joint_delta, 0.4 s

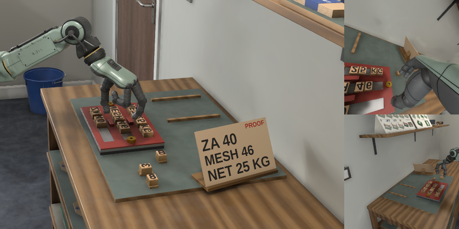R joints 37 -4 125 -6 -84 8, 440 -272 143, 2 -2 -100, 69 -73 3, 72, tips 20 11 149, 31 102 150, 8 102 150, -14 48 80. Torso joints 777. Base. Camera -223 -1646 819, 47 78 -41, 87 -50 5

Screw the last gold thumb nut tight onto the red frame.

R556519604589377382501t500500500i500500500m499499501r500500500 B500500500
